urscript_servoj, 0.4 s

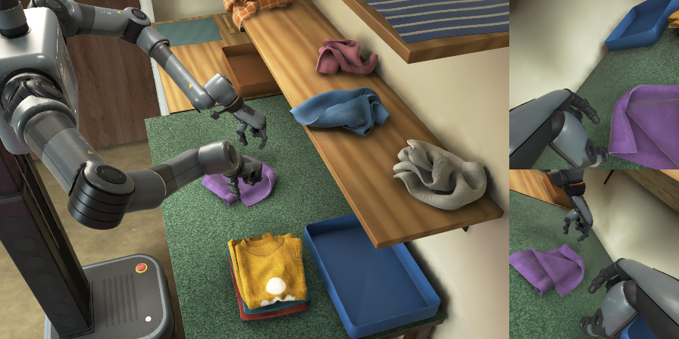R joints 47 83 -79 123 45 -28 37, 511 -204 160, 0 1 -100, 80 61 1, 23, tips 17 19 123, 26 74 125, 6 44 75, -13 41 66. L joints 54 43 -82 91 31 -40 58, 611 48 93, 1 -1 -100, -89 45 -1, 23, tips 17 -19 123, 26 -73 124, 6 -44 75, -13 -40 67. Torso joints 732. Base. Camera 302 -1092 1070, 19 71 -68, 96 -28 -2
servoj([0.8165, 1.4412, -1.3750, 2.1458, 0.7835, -0.4841, 0.6453]) # right
rq_move(193) # right
set_thumb([0.017, 0.019, 0.123]) # right
set_index([0.026, 0.074, 0.125]) # right
set_middle([0.006, 0.044, 0.075]) # right
set_ring([-0.013, 0.041, 0.066]) # right
servoj([0.9384, 0.7555, -1.4385, 1.5931, 0.5357, -0.6952, 1.0133]) # left
rq_move(195) # left
set_thumb([0.017, -0.019, 0.123]) # left
set_index([0.026, -0.073, 0.124]) # left
set_middle([0.006, -0.044, 0.075]) # left
set_ring([-0.013, -0.040, 0.067]) # left
set_torso([0.732])
set_base([0.000, 0.000, 0.0000])

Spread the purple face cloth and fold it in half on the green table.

servoj([0.6993, 1.1443, -1.3128, 1.9207, 0.5185, -0.5756, 0.8549]) # right
rq_move(194) # right
set_middle([0.006, 0.044, 0.074]) # right
set_ring([-0.014, 0.040, 0.066]) # right
servoj([0.9159, 0.6757, -1.4480, 1.5024, 0.5071, -0.6539, 1.0031]) # left
rq_move(193) # left
set_ring([-0.013, -0.040, 0.066]) # left
set_base([0.000, 0.000, 0.0002])
